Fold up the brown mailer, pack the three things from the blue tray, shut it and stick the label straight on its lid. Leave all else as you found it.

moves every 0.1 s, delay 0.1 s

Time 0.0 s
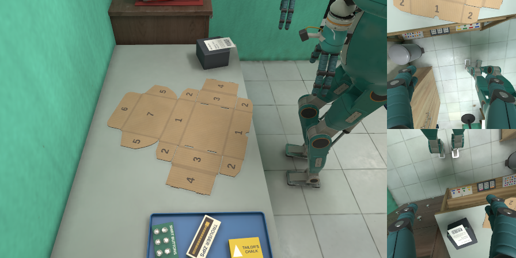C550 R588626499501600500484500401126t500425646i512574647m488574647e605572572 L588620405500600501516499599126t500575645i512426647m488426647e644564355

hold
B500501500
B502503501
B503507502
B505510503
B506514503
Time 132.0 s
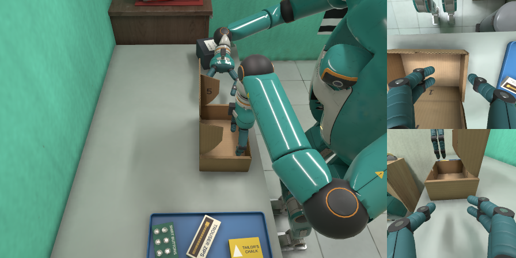C550 R527661432495535407400499505060t500461645i512538646m488538646e597629517 L533648362499600500495500400063t500541646i512460647m488460647e557603296

L497502439499498499500
L496504438499497500500
L498507438499496500500
L502510438500496500500
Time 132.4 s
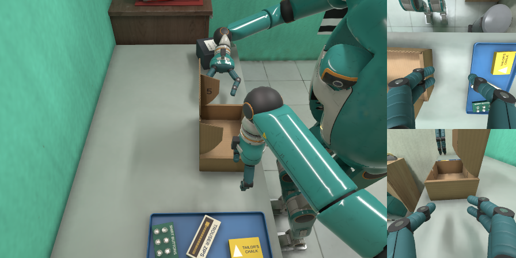C550 R527661432495535407400499505060t500461645i512538646m488538646e597629517 L532648336500600500499500400064t500541646i512460647m488460647e572597277

L504512438500496499500
L505512439499495499500
L504514445499496500500
L503518454500497500500
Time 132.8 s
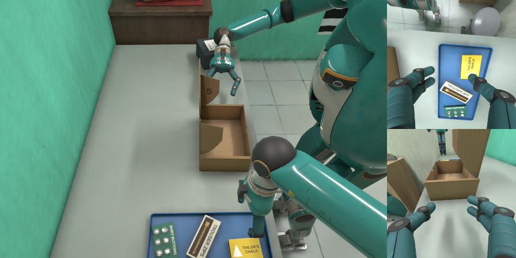C550 R527661432495535407400499505060t500461645i512538646m488538646e597629517 L534653309500600500506500400064t500541646i512460647m488460647e589590264

L502519469500498500500
L501517485
L501511496
hold
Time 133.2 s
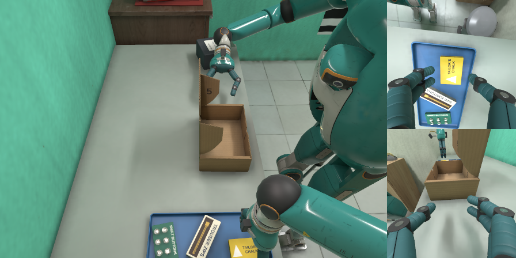C550 R527661432495535407400499505060t500461645i512538646m488538646e597629517 L535659299500600500508500400064t500541646i512460647m488460647e597588261

L500501500
hold
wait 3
L501499501
hold
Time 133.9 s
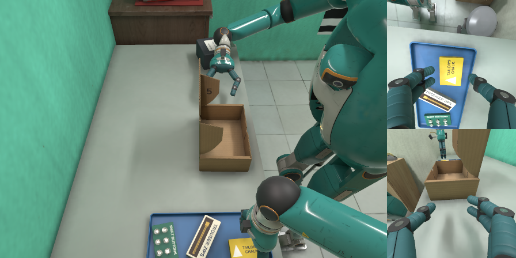C550 R527661432495535407400499505060t500461645i512538646m488538646e597629517 L535660298500600500508500400064t500541646i512460647m488460647e597588261

L500500500500499500500
hold
L500500500
Rt500499500i500502500m500502500
Rt500486501i500514501m500514501
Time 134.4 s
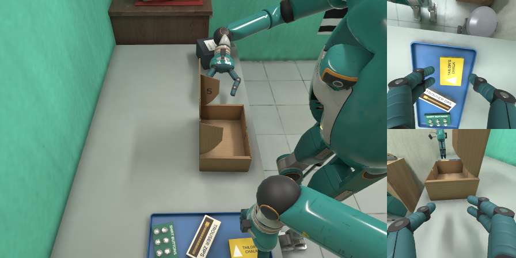C550 R527661432495535407400499505060t500461645i512538646m488538646e597629517 L535660299500600500509500400064t500541646i512460647m488460647e597588261

Rt500462497i500535498m500535498
Rt500449487i500554488m500554488
Rt500452480i500551482m500551482
Ri500534483m500533483
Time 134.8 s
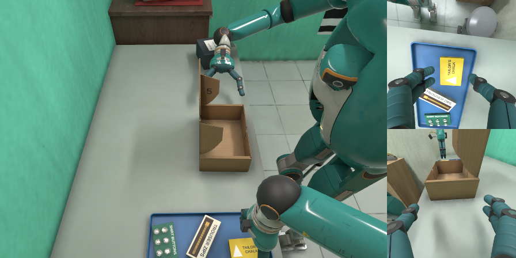C550 R527661432495535407400499505126t500420641i512579643m488579643e597629517 L535660299500600500509500400064t500541646i512460647m488460647e597588261

Rt500485489m500515489
Rt500494495
Rt500495495
Rt500497497 Lt500502500i500498500m500498500
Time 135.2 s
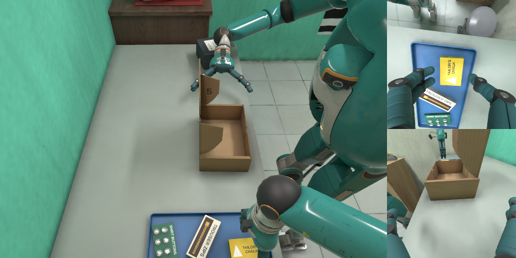C550 R527661432495535407400499505126t500400628i512602629m488602629e597629517 L535660299500600500509500400064t500541646i512460647m488460647e597588261

Rt500498498 L499503500
L498506501
L496511501
L494514502
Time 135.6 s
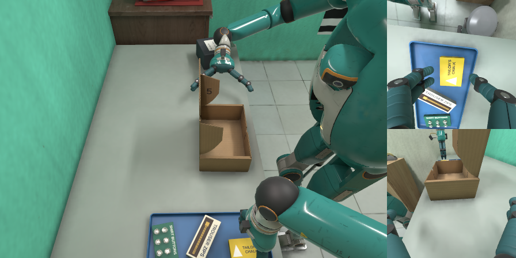C550 R527661432495535407400499505126t500398626i512602629m488603628e597629517 L535662299500600500509500400067t500542646i512458647m488459647e597589261

L495513502
L496510501
L498505500
L499502500
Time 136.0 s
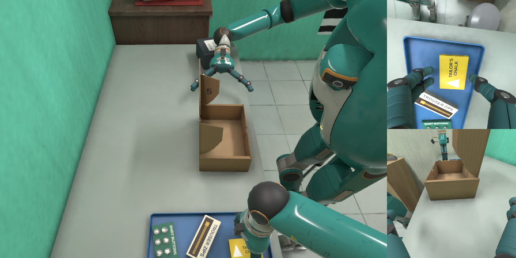C550 R527661432495535407400499505126t500398626i512602629m488603628e597629517 L533667299500600500509500400067t500543646i512458647m488459647e595593262

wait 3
L500501500
L500503500
L500505500
L500505500
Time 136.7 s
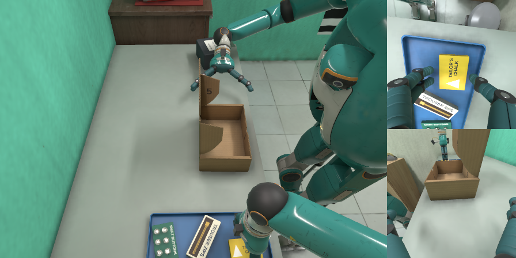C550 R527661432495535407400499505126t500398626i512602629m488603628e597629517 L532668299500600500509500400067t500543646i512458647m488459647e594594262

L500505500
L500505500
L500505500
L500505500
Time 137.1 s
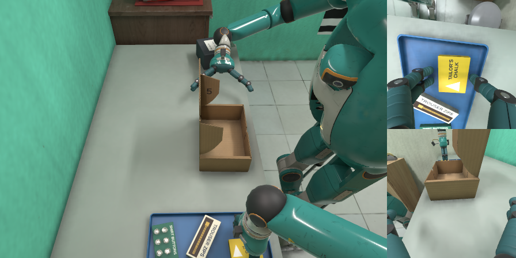C550 R527661432495535407400499505126t500398626i512602629m488603628e597629517 L532670299500600500509500400067t500543646i512458647m488459647e594595263

L500500500
hold
hold
hold
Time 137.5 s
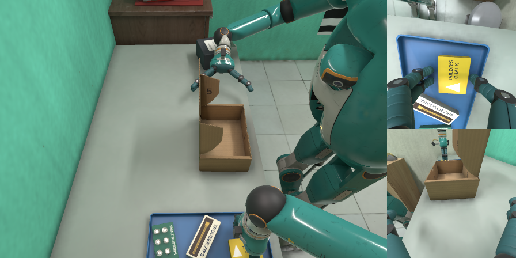C550 R527661432496535407400500505126t500398626i512602629m488603628e597629517 L532670299500600500509500400067t500543645i512458647m488459647e594595263

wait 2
Lt500497500i500503500m500503500
Lt500495500i500505500m500505500
L500500499t500495500
Lt500495500i500505500m500505500
Lt500495500i500505500m500505500
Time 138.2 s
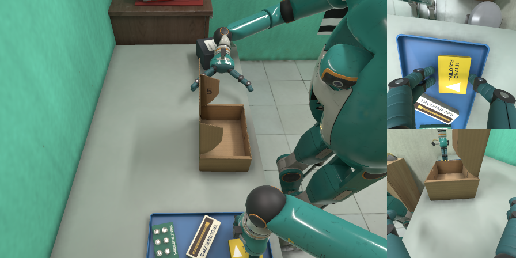C550 R527661432495535407400499505126t500398626i512602629m488603628e597629517 L532670299500600500509500400060t500539646i512461647m488462647e594595263

Lt500495500i500505500m500505500
Lt500495500i500505500m500505500
Lt500500499i500505500m500501500
Lt500498500i500502500m500502500
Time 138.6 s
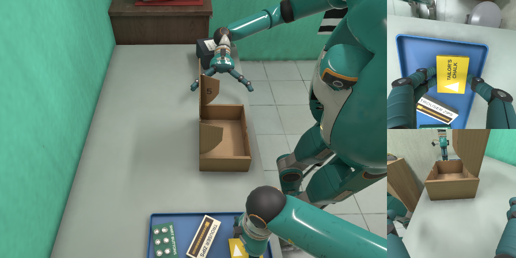C550 R527661432495535407400499505126t500398626i512602629m488603628e597629517 L532670299500600500509500400053t500536645i512467647m488466647e594595263

Lt500493499i500504499m500505499
Lt500488498i500506498m500508498
Lt500487497i500508498m500509498
Li500509498
Lt500488498
L500500499m500509499
hold
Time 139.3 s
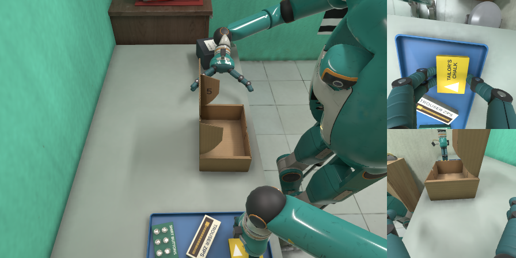C550 R527661432495535407400499505126t500398626i512602629m488603628e597629517 L532670299500600500509500400050t500534645i512467646m488467646e594595263

hold
L500500499
hold
hold
hold
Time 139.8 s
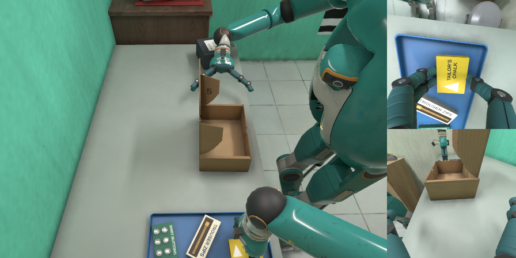C550 R527661432495535407400499505126t500398626i512602629m488603628e597629517 L532670298500600500509500400050t500534645i512467646m488467647e595595263

R499502491 L500494501
R498505480499499500500 L500487504
R497508467496498500500 L499478515
R496511460494498500500 L498471527
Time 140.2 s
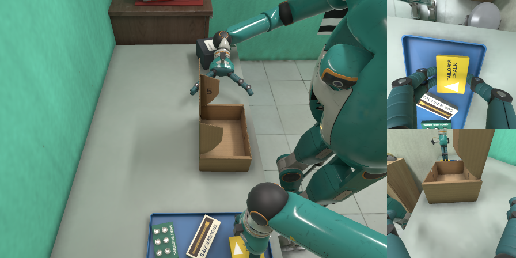C550 R527662426496534406400499504126t500398626i512602629m488603628e596630515 L532666300500600500509500400050t500534645i512467646m488467647e594594262

R497510462493498500500 L497470541500501500500
R498508469494499500500 L499473551500502500500
R500506480 L501478556500503500500
R500504488 L502481559500504500500
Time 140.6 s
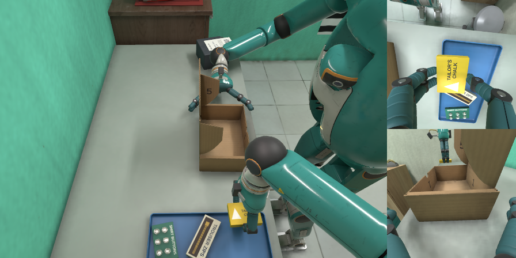C550 R525666411499525403400500501126t500398626i512602629m488603628e591638504 L532655318500600500507500400050t500534645i512467646m488467647e586594266

R500501494 L503485560500505500500
L504489560501504500500
L504493560501503500500
L502497560501503500500
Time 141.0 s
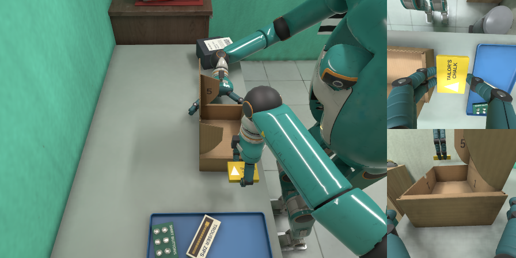C550 R525666408499525403400500501126t500398626i512602629m488603628e591640502 L533649344500600500501500400050t500534645i512467646m488467647e571600278

L496500560
L490502560e465497549
L486503557e468491550
L484502552
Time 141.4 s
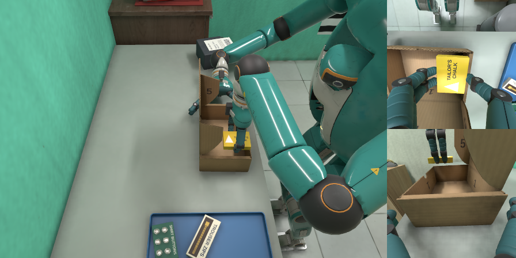C550 R525666409499526403400500501126t500398626i512602629m488603628e591640502 L530649369500600500499500400050t500534645i512467646m488467647e555603298

L487502540
L491501526
L495500512500500500500
hold
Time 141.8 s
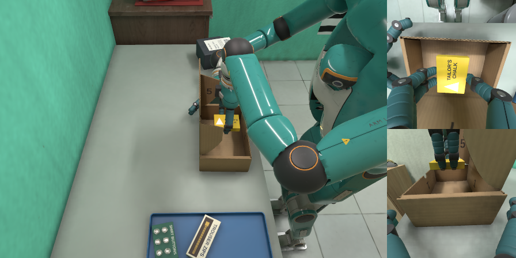C550 R525666409499526403400500501126t500398626i512602629m488603628e591640502 L525650385500600500499500400050t500534645i512467646m488467647e548602315

hold
hold
L499506504503501500500
L498513509505501500500
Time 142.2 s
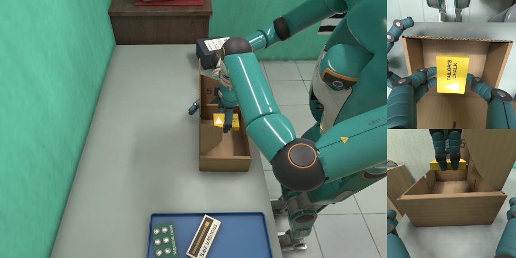C550 R525666409499526403400500501126t500398626i512602629m488603628e591640502 L524650385500600500499500400050t500534645i512467646m488467647e547601316

L497524513507500500500
L496531516508500500500
L497532513507501500500
L498526509505501500500
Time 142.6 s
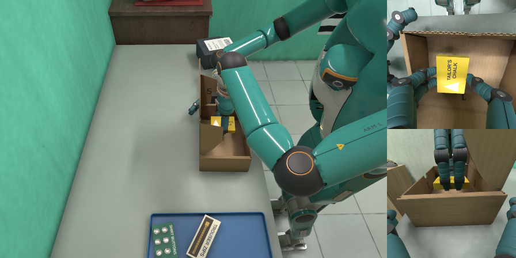C550 R526666409499526403400500501126t500398626i512602629m488603628e591640502 L523662391500599510498510401050t500534645i512467646m488467647e550608316

L499517504503500500500
L500510501
hold
hold
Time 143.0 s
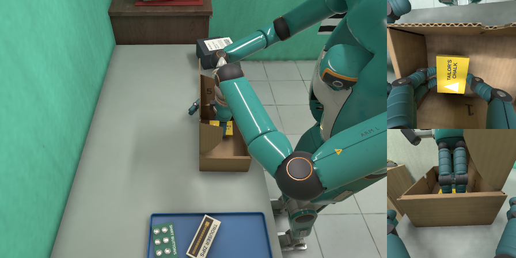C550 R525666409499526403400500501126t500398626i512602629m488603628e591640502 L523668392500599514498514401050t500534645i512467646m488467647e552613317

L500500500
hold
Rt500504504i500495503m500495504 Lt500491498i500506499m500507498
Rt500512510i500487508m500486509 Lt500497500i500502500m500503500
Rt500512510m500487508 L500499500t500501500i500499500m500499500
Rt500513510i500489507m500489507 L501494499498500500500t500502500i500498500m500498500
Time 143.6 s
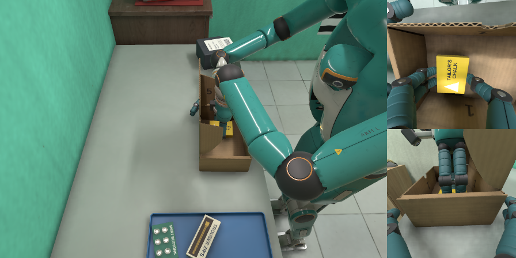C550 R525666409498526403400500501126t500405631i512594634m488595634e591640502 L523668392500599514498514401052t500535646i512466647m488467647e552613317

Rt500512508i500490506m500491506 L502487496495500500500t500503500i500497500m500497500
R500500501t500511508i500486509m500487509 L506474491492500500500t500504500i500496500m500496500
Rt500511507i500497502m500487508 L511465483490500501500t500504500i500496500m500495500
Rt500497498i500502499m500487506 L516464471492500501500
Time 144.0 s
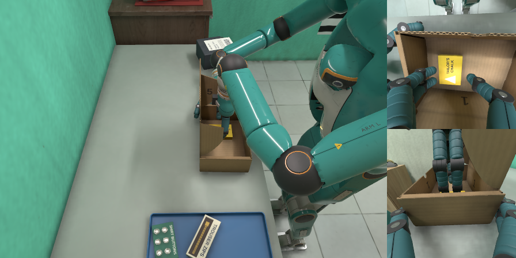C550 R525666409498526403400500502126t500416641i512584641m488583642e591640502 L524660390500600506498506400058t500539646i512463647m488463647e550609318

Rt500504502i500496502m500497501 L519471460i500498500
Rt500510504i500490504m500493502 L516481450
Rt500518508i500486506m500492503 L511490444499499499500i500499500
Ri500490504 L506495441499495499500
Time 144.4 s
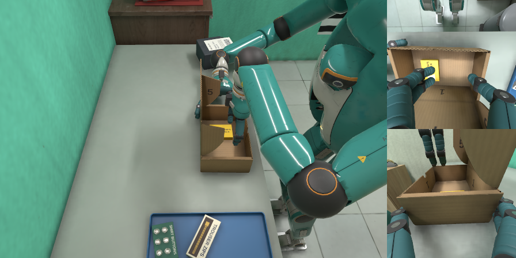C550 R526666409498526403400500502126t500417641i512582642m488581643e591640502 L531649371499600500498500400063t500540646i512461647m488460647e552602304

Rt500516506i500490504m500490504 L502498440500490499500
L498500441500484499500
Rt500514506 L493501443500478500500
Ri500490505m500489505 L486503449500475500500
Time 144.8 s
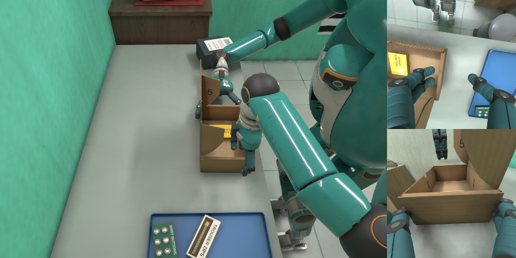C550 R526666409499526403400500501126t500419641i512581641m488581643e591640502 L532648346500600500516500401063t500540646i512461646m488460647e565598283

L481505456500474499500
L477506462500474499500
L474507464500474500500
L474508465499474500500
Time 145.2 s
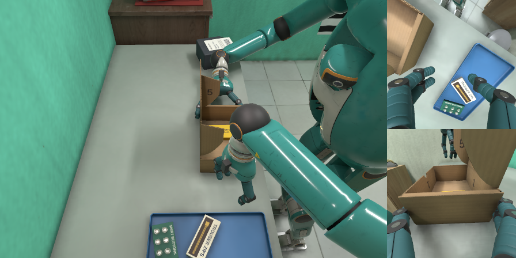C550 R525666409499526403400500501126t500419642i512582642m488581643e591640502 L524650328500600501552500415063t500541646i512461646m488460647e574596274

L474507465499474500500
L474507466500475500500e500497499
L474508466500475500500
L478512470500478500500
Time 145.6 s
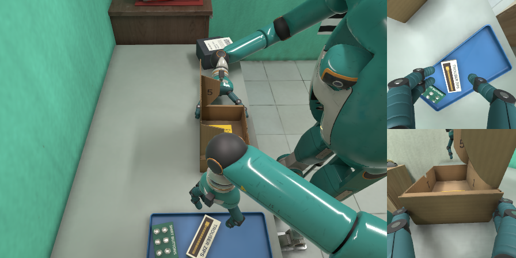C550 R526666409498526403400500502126t500419642i512582642m488581643e591640502 L513653313500600500580500440063t500541646i512461646m488460647e575595273

L482516478500483501500
L490516487500490501500
L496514495
L499508499499499500500
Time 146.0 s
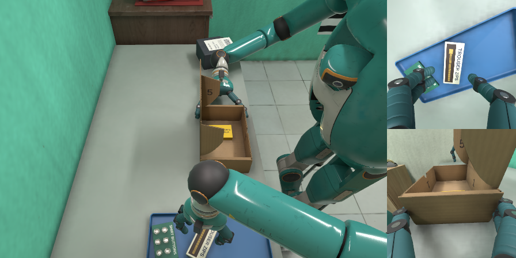C550 R525666409498526403400500502126t500419642i512582642m488581643e591640502 L507658305500600500591500459063t500541646i512461646m488460647e575597274

L500503500
hold
hold
L501505500m500501500
L502512501500501500500
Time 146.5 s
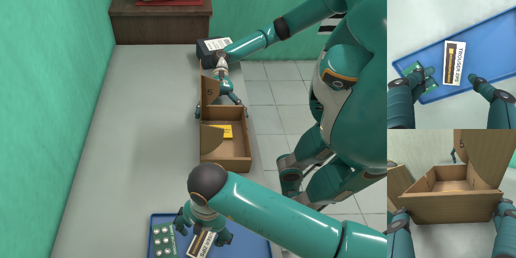C550 R525666409498526403400500502126t500419642i512582642m488581643e591640502 L507661304500600500592500460063t500541646i512461646m488460647e574598275

L503520503500502500500
L502523503500502500500
L502519502
Ri500488505m500490504 L501511501
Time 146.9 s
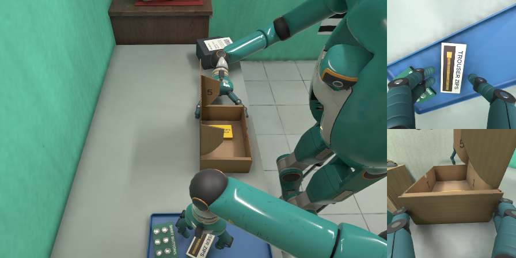C550 R525666409498526403400500502126t500419642i512582642m488581643e591640502 L508667305500600499591500458063t500541646i512461646m488461647e575602276

hold
L500503500500501500500
hold
Lt500499500
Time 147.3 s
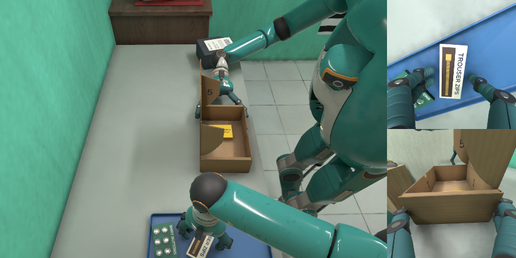C550 R526666409498525403400500502126t500419642i512582642m488581643e591640502 L508670305500600499590499457063t500541645i512461646m488461647e575603276

Lt500496500i500504500m500504500
Lt500495500i500505500m500505500
hold
Lt500495500i500505500m500505500
Lt500495500i500505500m500505500
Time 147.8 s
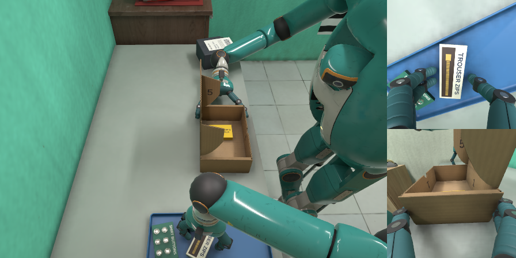C550 R526666409498525403400500502126t500419642i512582642m488581643e591640502 L508670305500600499590499457058t500539645i512464646m488464647e575603276

Lt500495500i500505500m500505500
Lt500495500i500505500m500505500
Lt500495500i500505500m500505500
Lt500495500i500505500m500505500
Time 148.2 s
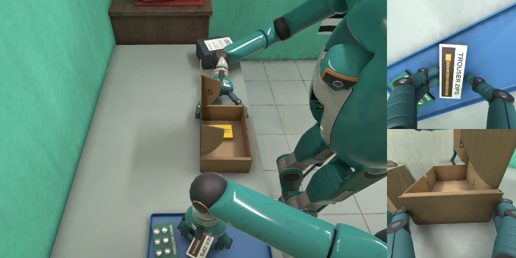C550 R526666409498526403400500502126t500419642i512582642m488581643e591640502 L508670305501600499590499457051t500537645i512469647m488469647e575603276

Lt500499500i500505500m500505500
Li500505500m500505500
L500503500501500501500i500505500m500505500
Li500505500m500505500
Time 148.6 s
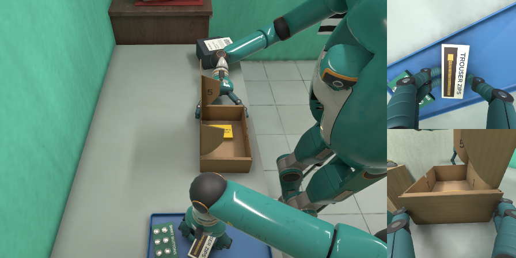C550 R526666409499526403400500502126t500419642i512581642m488581643e591640502 L508670305500600499590499457046t500537645i512474647m488474647e575603276

Li500505500m500505500
Li500505500m500505500
Lt500497500i500501499m500502499
L501503500t500492499i500504499m500504499
L501503500500500500500t500487498i500506498m500507498
Li500507498m500507498
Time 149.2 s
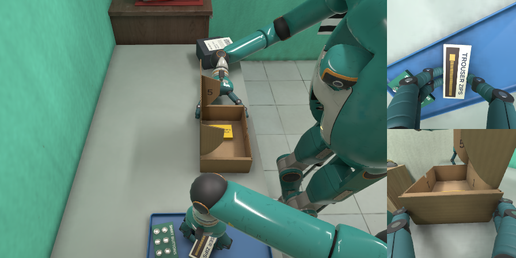C550 R526666409498526403400500502126t500419642i512581642m488581643e591640502 L508670305500600500590500457042t500536645i512478646m488478647e575603276

Lt500488498i500508498m500508498
L500502500t500488498m500509498
hold
hold
L500501500
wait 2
L500496501
L501489503
L503478511
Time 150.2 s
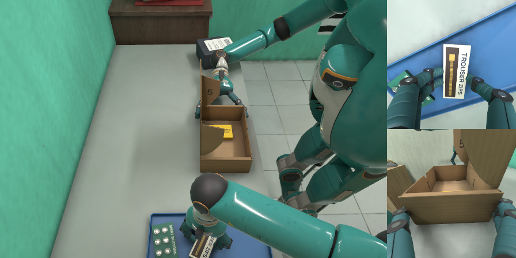C550 R526666409499526403400500501126t500419642i512581642m488581643e591640502 L508670305500600500590500457040t500535645i512478646m488478647e575603276

Ri500488505m500491503 L506471520500501500500
L511472527500505500500
L515477531500511500500
L519484529500517500500
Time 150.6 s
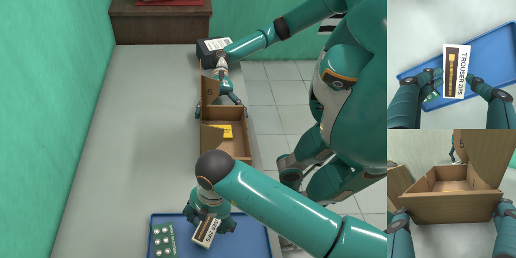C550 R525666409498526403400500502126t500419642i512581642m488581643e591640502 L510660311500600500590500456040t500535645i512478646m488478647e574599275

L521489525500522500500
L523492523500524500500
L523492523500525499500
L523492523500525499500
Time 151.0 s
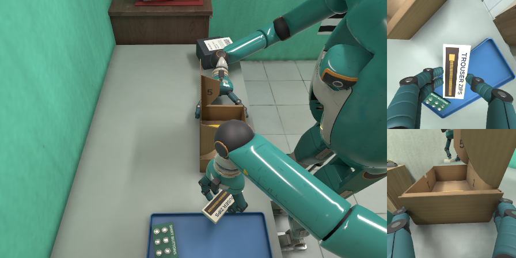C550 R525666409499525403400500502126t500419642i512581642m488580642e591640502 L519654324499600500571500430040t500535645i512478646m488478647e574597275

L522492523500525500500
L521492524500525500500
L520493527500524500500
L517495536500524500500
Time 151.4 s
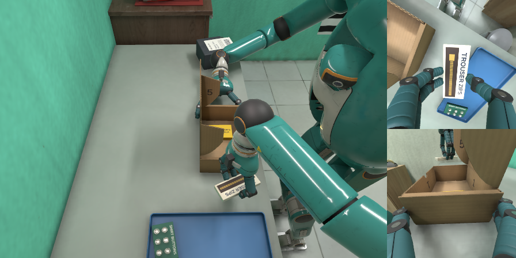C550 R525666409498525403400500502126t500419642i512581642m488580642e591640502 L529650334500600500541500409040t500535645i512478646m488478647e573597275

L512497545500524500500
L503499551500521500500
L496501554500516500500
L487502552500510500500
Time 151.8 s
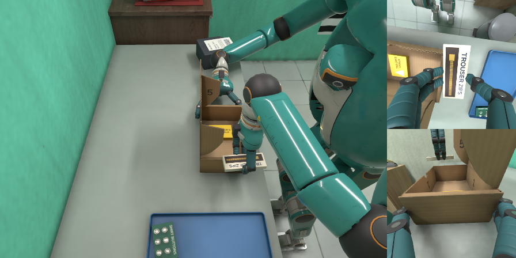C550 R526666409499525403400500502126t500419642i512581642m488580642e591640502 L533649352499600500508500400040t500535645i512478646m488478647e563600286

L480503546500505500500
L481503533
L488502521
L494500510
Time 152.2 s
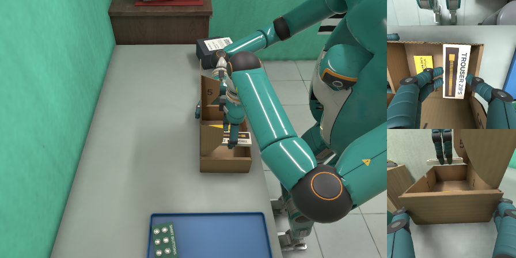C550 R525666409499525403400500502126t500419642i512581642m488580642e591640502 L526650371500600500497500400040t500535645i512478646m488478647e552602303

hold
hold
hold
L499507499498500500500
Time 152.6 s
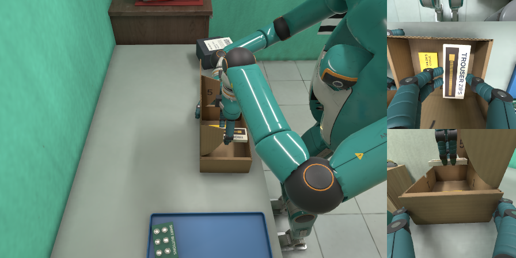C550 R525666409498525403400500502126t500419642i512581642m488580642e591640502 L525650374500600500498500400040t500535645i512478647m488478647e551602306

L497515499495500500500
L496526498492499500500
L495533497491499500500
L497533496493500500500
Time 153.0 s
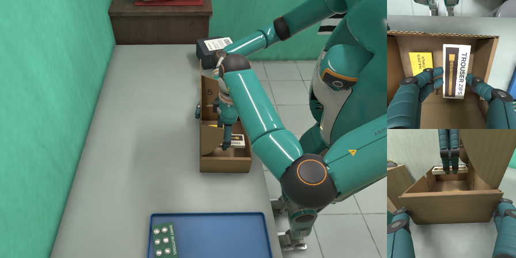C550 R525666409498525403400500502126t500419642i512581642m488580642e591640502 L523658373500600492498492400040t500535645i512478646m488478647e550604309

L499527497496500501500
L500517498
L500509499
hold
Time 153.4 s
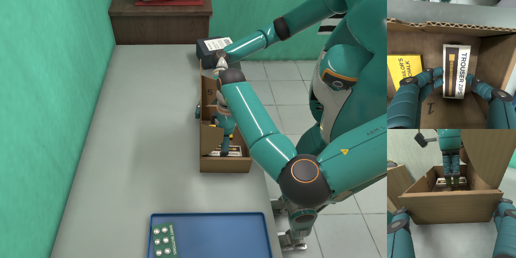C550 R525666409499526403400500502126t500419642i512581642m488580642e591640502 L523668371499599486499486401040t500535645i512478647m488478647e551608312

L500501500
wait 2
Lt500491499i500506499m500507498
L500498500t500497500i500502500m500502500
L501493501502500500500t500501500i500499500m500499500
